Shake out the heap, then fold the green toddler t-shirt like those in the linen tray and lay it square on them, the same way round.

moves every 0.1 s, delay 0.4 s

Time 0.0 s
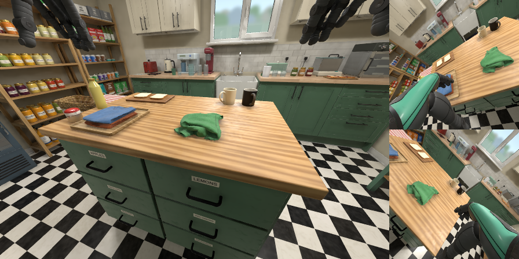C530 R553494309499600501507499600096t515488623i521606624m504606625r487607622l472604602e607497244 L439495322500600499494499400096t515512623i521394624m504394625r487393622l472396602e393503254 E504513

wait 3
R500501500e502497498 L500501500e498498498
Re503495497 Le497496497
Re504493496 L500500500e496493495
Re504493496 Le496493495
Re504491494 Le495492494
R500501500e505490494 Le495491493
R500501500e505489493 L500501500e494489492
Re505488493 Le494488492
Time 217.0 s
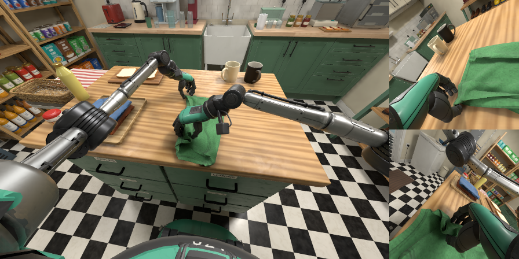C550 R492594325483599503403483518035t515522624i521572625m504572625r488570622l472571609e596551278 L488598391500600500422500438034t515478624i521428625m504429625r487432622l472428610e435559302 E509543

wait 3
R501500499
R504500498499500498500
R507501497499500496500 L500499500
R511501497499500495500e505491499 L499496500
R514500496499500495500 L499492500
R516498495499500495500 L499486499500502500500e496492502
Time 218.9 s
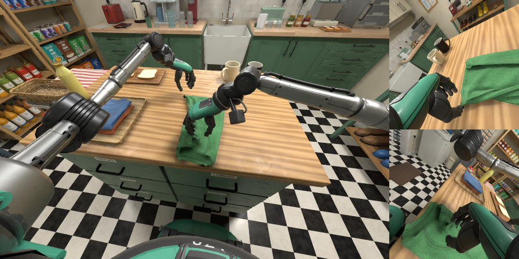C550 R504584322500600500402500519034t515522624i521571625m504572625r487572622l472573609e601541277 L487584386500600501410500456033t515477624i521429625m504430625r488429621l472427610e432554304 E509543

L500500500
hold
hold
R497501500t500502500i500497500m500497500r500497500l500497500 L500502497502500496500t500497500i500502500m500502500r500502500l500503500
R494504501499499500500t500504500i500498500m500499500 L499505496503501492500t500495499i500501500m500501500r500503500
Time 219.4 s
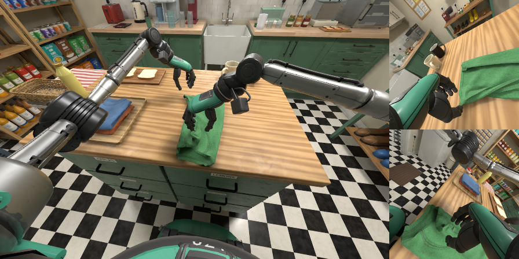C550 R504581322500600500402500519034t515522624i521571625m504572625r487572622l472573609e601540278 L486582385500600500408500462033t515477624i521429625m504430625r488429621l472427610e432553304 E509543

R490507502t501515497i500493499m500496499l500498500 L497508495504502488500t501485497i500506499m500503499
R488508503500499500500t500501500i500499500m500499500e491499506 L497509494505503485500t500499500i500500501m500500501
R488508503t501509498i500494499m500496499 L497510493505503484500t501492498i500504499m500503499
R489507503500499500500t499494502i500502501m500500501 L498509493505503484500t500507501i500500501m500501500
R491507502500499500500 L498508494505503487500t500505501m500501500
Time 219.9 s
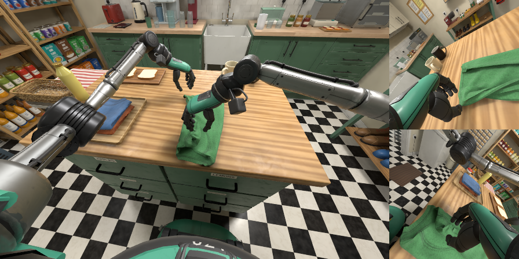C550 R502582322500600499402500518026t515528624i521568625m504570625r487569622l472571609e598541279 L487584383510599504408510463025t515471624i521431625m504431625r488431621l472430610e428558301 E509543

R492505502 L498507495504502490500
R495503501t500497500 L499504497502501494500
R498501500
hold
hold
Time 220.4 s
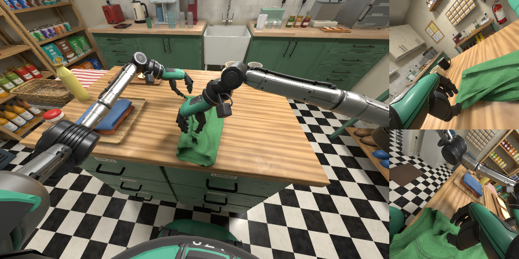C550 R497586324500600499401500516026t515527625i521568626m504568626r487569622l472571609e594542282 L487588381533594512411535470025t515473624i521433626m504433625r488432621l472430610e422569294 E509543

R501500501500500497500
R500501502499500493500
R500501503498500490500
R499502503498500488500
R500504503498500486500
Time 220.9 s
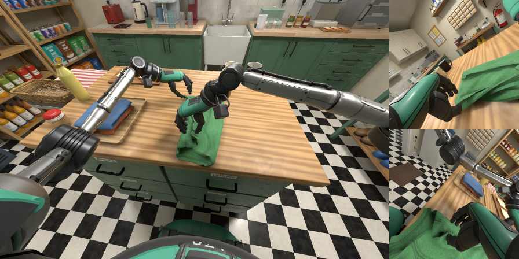C550 R496587324501600500401501516028t515525624i521568626m504568626r487569622l472571609e593542282 L487589380535593512412537471026t515473624i521433626m504433625r488432621l472430610e422570293 E509543

R500505502498500486500
R500507501498500487500
R500508500499500488500
R500508499499499490500
R499506500499499493500
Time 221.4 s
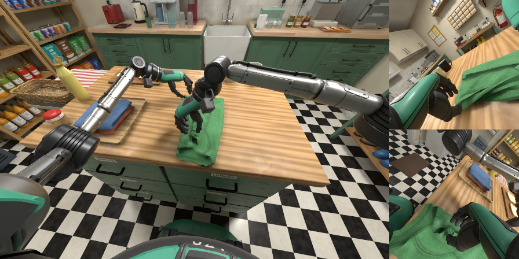C550 R497589325524597495404525516028t515525624i521568626m504568626r487569622l472571609e584537287 L487589380535593512412537470026t515473624i521433626m504433625r488432621l472430610e422570293 E509543

R499503500499500496500
R500501500
hold
hold
R501500499t500505500i500493499m500494499r500494500l500495500
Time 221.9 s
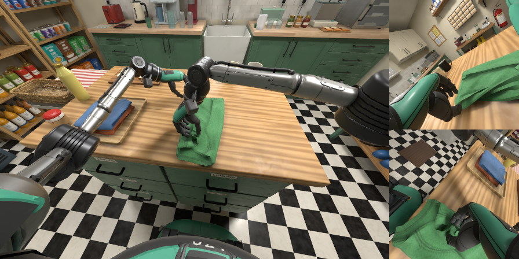C550 R497592325537593494409538515028t515525624i521568626m504568626r487569622l472571609e577535290 L487589380535593512412537470026t515473624i521433626m504433625r488432621l472430610e422570293 E509543

R503500499501500501500
R504500499i500494500m500494500r500494500l500495500
R504499499t500504500i500496500m500496500r500494500l500495500
R503499499t500504500i500496500m500496500r500494500l500495500
R503500499t500504500i500495500m500495500r500494500l500495500
R503500499t500504500i500495500m500495500r500494500l500495500
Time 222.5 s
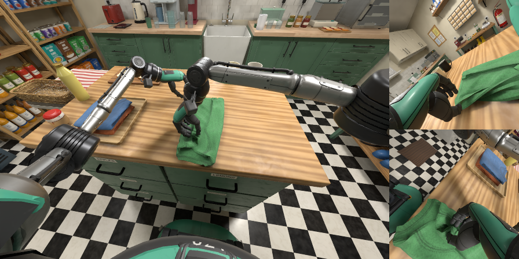C550 R498592325536593494408537515018t515529624i521562625m504563625r487564622l472567609e578535289 L487589380535593512412537470026t515473624i521433626m504433625r488432621l472430610e422570293 E509543

Rt500504500i500495500m500495500r500494500l500495500
Rt500504500i500495500m500495500r500494500l501495500
Rt500505500i500495500m500495500r500494500l501495500
Rt500505500i500495499m500495500r500495499l500495500
Rt500505500i500495499m500495500l500495500
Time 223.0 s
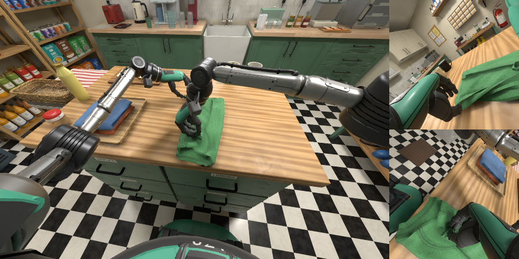C550 R500592325536593494408537515006t515535624i521555625m504556625r487555622l472559609e580535289 L487589380535593512412537470026t515473624i521433626m504433625r488432621l472430610e422570293 E509543

Rt500506500i500496499m500495500l500495500
Rt500507500
Rt500507499
Rt500511496i499494498m500496498
Rt502525490i498486494m500493496
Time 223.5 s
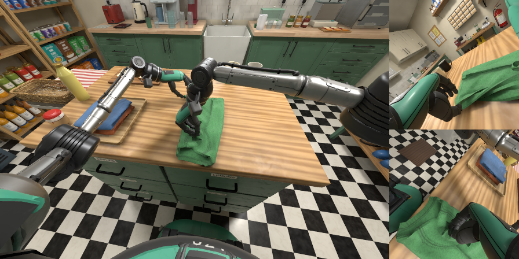C550 R500592325536593494408537515000t515539625i521550626m504549626r487547621l472551609e580535289 L487589380535593512412537470026t515473624i521433626m504433625r488432621l472430610e422570293 E509543

Rt504536483i497480490m501491494
Rt505537482i496479490m501490494
hold
Rt505532483
hold
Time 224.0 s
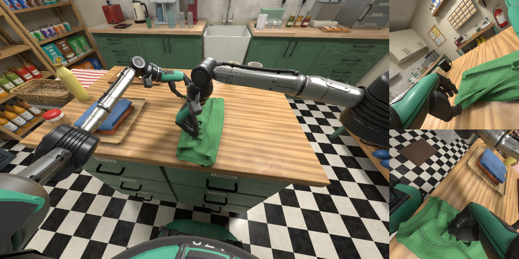C550 R500592325536593494408537515000t514545624i523549625m504546625r487547621l472549609e580535289 L487589380535593512412537470026t515473624i521433626m504433625r488432621l472430610e422570293 E509543

Rm499491495
R501497500
R502494500
R503490500e501492500
R504489500500500499500
R504489500
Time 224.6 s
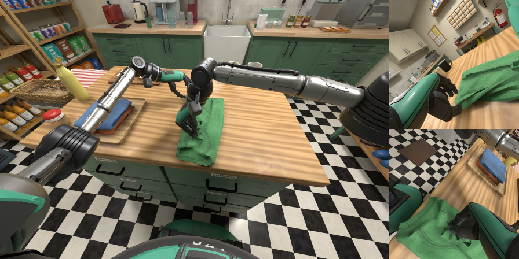C550 R500591325536593494408537515000t515547624i523551626m506546625r487547621l472549609e580535289 L487589380535593512412537470026t515473624i521433626m504433625r488432621l472430610e422570293 E509543

R503490500
R502493500499500500500
hold
hold
R500500500
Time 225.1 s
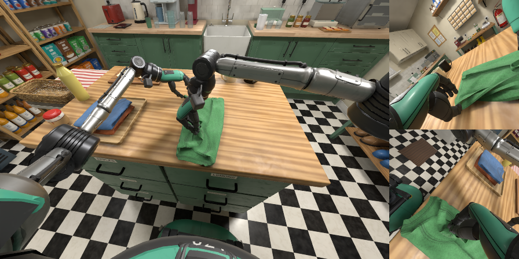C550 R501587325537593494409537515000t515547624i523551626m506546625r487547621l472549609e581532289 L487589380535593512412537471026t515473624i521433626m504433625r488432621l472430610e422570293 E509543

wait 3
R503500499500500499500
R507501499
R511503498500500498500
R512504498500500498500
R513506498500500497500
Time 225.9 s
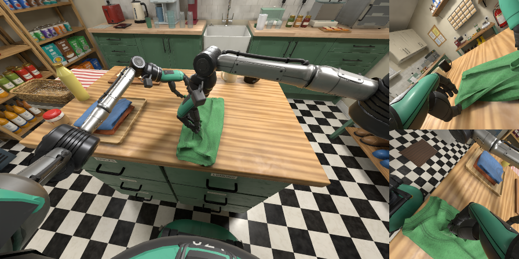C550 R503586325538592494409538515000t515547624i523551626m506546625r487547621l472549609e581532289 L487589380535593512412537470026t515473624i521433626m504433625r488432621l472430610e422570293 E509543

R513507498499500497500
R513510498499500496500
R512511498499500496500
R510512498499500495500t500497500i498500499m498504500r500504500l500503500
R507511499499500495500t500496500l500504500
